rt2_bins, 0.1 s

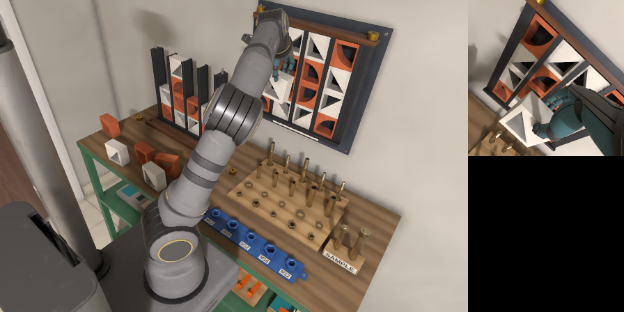R 594 99 1217, 10 10 -99, 100 -1 10, 35, tips 12 22 104, 18 69 105, 3 70 105. Base. Camera -170 -323 1599, 62 47 -63, 63 -78 4

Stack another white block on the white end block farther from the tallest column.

0 128 128 128 128 128 128 191 128 128 128 128 128 128 128 128 128 128 145 128
